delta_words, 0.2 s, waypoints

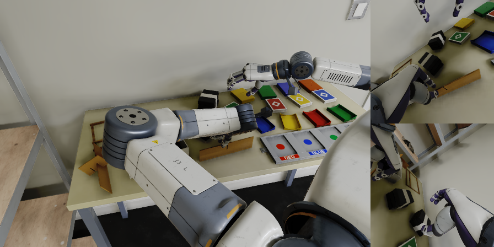R 188 493 801, -43 83 36, -89 -46 -1, 68, tips 15 5 124, 24 88 125, 7 88 125, -10 40 66, -21 39 59. L 107 599 631, -1 100 7, 40 6 -91, 1, tips 15 -35 125, 16 -58 127, 6 -44 74, -10 -41 66, -21 -39 60. Base. Camera 671, -2 63 78, 100 3 0

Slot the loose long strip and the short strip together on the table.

R right 0 close 1t500500500i500500500m500500500r500500500l500500500 L up 27 open 1t500500500i499495500m500500500r500500500l500500500 B500500500
